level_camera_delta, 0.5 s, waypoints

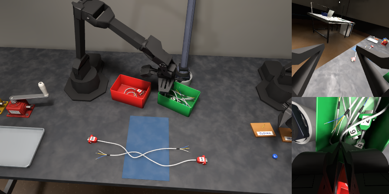R 109 698 654, 16 96 22, -23 25 -94, 2. L 441 558 333, -80 13 -58, -60 -15 79, 66. Camera 1561, 0 76 65, 100 -1 0

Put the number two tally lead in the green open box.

R502526496502498513498 L500500500500500500500
